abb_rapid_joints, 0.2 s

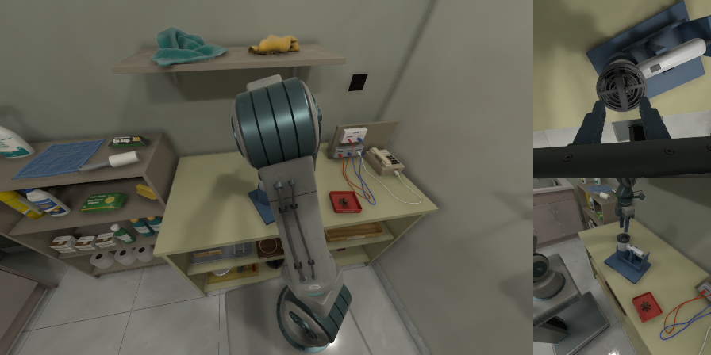R joints -34 20 -45 101 16 65 173, 527 -12 1070, 1 0 -100, -14 -99 0, 40. Torso joints 509. Camera 3 130 1524, 69 -18 -70, -25 -97 0
MoveAbsJ [-34.3,19.9,-44.8,101.4,15.6,64.7,172.7], vmax, fine, tool0;
g_MoveTo 39.9;
Set_torso [509.5];

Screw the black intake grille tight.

MoveAbsJ [-37.8,19.3,-49.6,97.8,15.7,69.9,172.5], vmax, fine, tool0;
